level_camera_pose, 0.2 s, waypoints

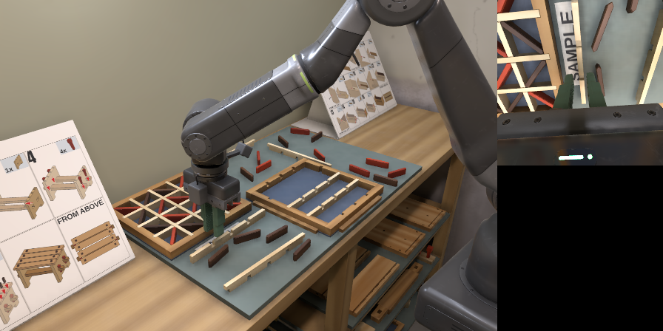R -77 513 730, 0 100 0, 75 0 -66, 18. Base. Camera 575, -1 46 89, 100 1 0
R481628432500600500575500434018 B500500500

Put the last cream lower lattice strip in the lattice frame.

R490636443499600500574500433018
